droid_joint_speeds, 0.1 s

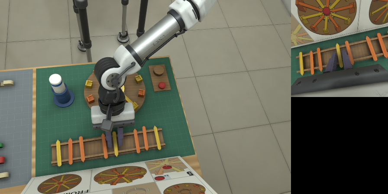R joints -25 104 110 103 114 56 -79, 818 -214 24, 52 -10 -85, -19 -98 1, 19. Torso joints 569. Camera 980 -266 694, -36 25 -90, 35 93 12

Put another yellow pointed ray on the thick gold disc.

[0.00, 0.00, 0.00, 0.00, 0.00, 0.00, 0.00, 0.93, 0.000]
